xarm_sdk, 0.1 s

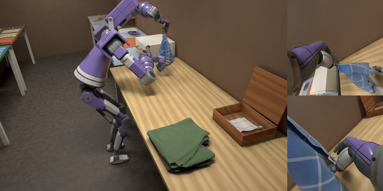R 522 -21 142, 74 49 -47, 55 -84 0, 52, tips 15 14 124, 21 80 125, 4 81 126, -12 81 121. L 529 21 368, 9 30 -95, -97 -21 -15, 0, tips 12 -47 123, 21 -51 126, 3 -50 125, -13 -46 122. Base. Camera -161 -1705 820, 23 84 -49, 95 -29 -5
right.set_servo_cartesian([522.2, -20.9, 141.7, -179.4, -62.2, 32.6])
right.set_gripper_position(459)
right.move_thumb(15.3, 13.6, 124.4)
right.move_index(21.0, 80.4, 125.5)
right.move_middle(4.0, 80.6, 125.6)
right.move_ring(-12.2, 80.7, 121.4)
left.set_servo_cartesian([528.6, 21.1, 368.4, -170.8, 15.7, -75.4])
left.set_gripper_position(0)
left.move_thumb(12.1, -47.4, 122.8)
left.move_index(21.1, -51.0, 125.8)
left.move_middle(3.3, -49.5, 125.4)
left.move_ring(-12.8, -46.4, 121.7)
base.move(0.0, 0.0, 0.0)

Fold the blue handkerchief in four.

right.set_servo_cartesian([522.1, -21.0, 141.7, -179.4, -62.2, 32.6])
right.set_gripper_position(444)
right.move_thumb(15.4, 16.5, 124.4)
right.move_index(21.0, 78.0, 125.5)
right.move_middle(4.1, 78.1, 125.6)
right.move_ring(-12.2, 78.2, 121.4)
left.move_thumb(19.6, -75.0, 107.1)
left.move_index(19.0, -29.7, 116.0)
left.move_middle(4.8, -40.3, 120.2)
left.move_ring(-12.8, -47.1, 121.6)
base.move(0.0, -0.1, 0.0)
